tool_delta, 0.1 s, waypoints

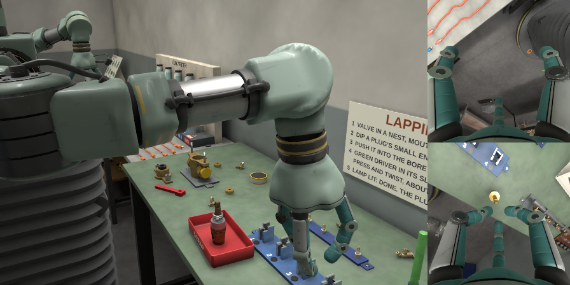R 129 308 414, 16 99 1, 54 -8 -84, 26, tips 0 -21 146, 18 10 147, -18 10 147. L -461 246 1294, 0 100 0, 43 0 -90, 142, tips 0 82 147, 71 -41 147, -71 -41 147. Base. Camera 468, -1 32 95, 100 3 0

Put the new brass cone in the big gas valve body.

R495501535499501503499t500500500i500499500m500500500 L500499500 B500500500
